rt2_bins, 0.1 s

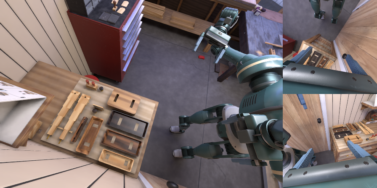R 321 -281 386, 41 76 -51, 91 -40 14, 110. L 334 114 414, 0 0 -100, 0 100 0, 110. Base. Camera 689 159 828, -11 -43 -90, -99 -1 12

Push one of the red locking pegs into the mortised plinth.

0 128 128 128 128 128 128 0 128 128 128 128 128 128 0 129 123 130
